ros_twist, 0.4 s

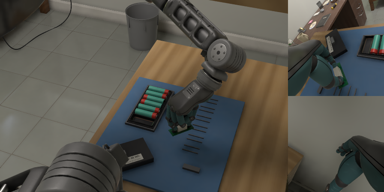R 535 -382 309, 0 0 -100, 100 0 0, 96, tips 15 -12 123, 21 106 124, 4 106 125, -13 107 122. L 394 143 76, 1 0 -100, 69 73 0, 12, tips 15 -29 124, 15 -67 125, 6 -43 65, -10 -42 57. Camera 578 -591 830, -28 70 -66, 93 36 -1

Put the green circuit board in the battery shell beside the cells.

right_twist: {linear: {x: 0.000, y: 0.000, z: 0.000}, angular: {x: 0.00, y: 0.00, z: 0.00}}
right_gripper: {position: 0.096}
right_thumb: {thumb_x: 0.000, thumb_y: 0.000, thumb_z: 0.000}
right_index: {index_x: 0.000, index_y: 0.000, index_z: 0.000}
right_middle: {middle_x: 0.000, middle_y: 0.000, middle_z: 0.000}
right_ring: {ring_x: 0.000, ring_y: 0.000, ring_z: 0.000}
left_twist: {linear: {x: -0.200, y: 0.053, z: -0.021}, angular: {x: 0.00, y: 0.00, z: -1.30}}
left_gripper: {position: 0.000}
left_thumb: {thumb_x: 0.000, thumb_y: 0.000, thumb_z: 0.000}
left_index: {index_x: 0.000, index_y: 0.000, index_z: 0.000}
left_middle: {middle_x: 0.000, middle_y: -0.003, middle_z: -0.004}
left_ring: {ring_x: 0.000, ring_y: -0.002, ring_z: -0.001}
